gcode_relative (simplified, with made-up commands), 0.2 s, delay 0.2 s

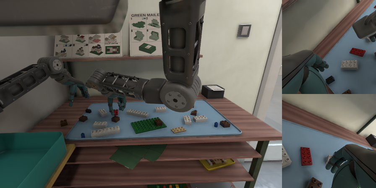R 433 -77 65, -1 -2 -100, 80 -60 0, 50, tips 16 15 124, 23 79 125, 6 79 125, -10 40 66. L 456 117 127, 0 0 -100, -91 42 1, 96, tips 15 12 123, 21 -106 124, 4 -106 125, -13 -107 122. Base. Camera -257 -168 399, 94 -5 -34, -7 -100 -3

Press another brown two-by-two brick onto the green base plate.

T1 G91 G1 X0.5 Y0.1 Z-1.4
